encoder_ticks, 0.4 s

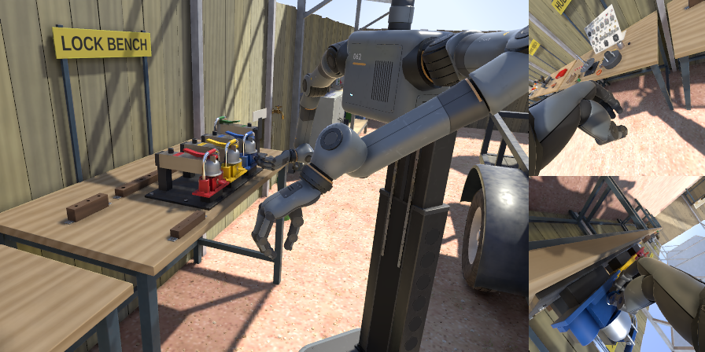R joints -19 69 -73 47 -96 -90 96, 173 -642 938, 75 -65 12, 65 70 -29, 0, tips 16 40 123, 24 57 124, 6 56 125, -13 50 121. L joints 63 88 -97 117 35 -29 70, 557 299 1072, 0 0 -100, -99 17 0, 24, tips 17 -27 124, 25 -67 125, 6 -67 125, -14 -67 121. Torso joints 863. Base. Camera 868 881 1437, -41 -85 -33, -91 42 3
1828,2839,1213,2588,953,1019,3138,0,16,40,123,24,57,124,6,56,125,-13,50,121,2769,3052,946,3378,2448,1715,2841,24,17,-27,124,25,-67,125,6,-67,125,-14,-67,121,863,0,0,2048

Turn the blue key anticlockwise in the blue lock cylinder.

1809,3017,1196,2858,1024,1269,2737,0,21,71,107,23,39,116,6,43,119,-13,50,121,2769,3048,947,3375,2448,1713,2841,24,17,-27,124,26,-68,125,6,-67,125,-15,-67,121,863,0,0,2049
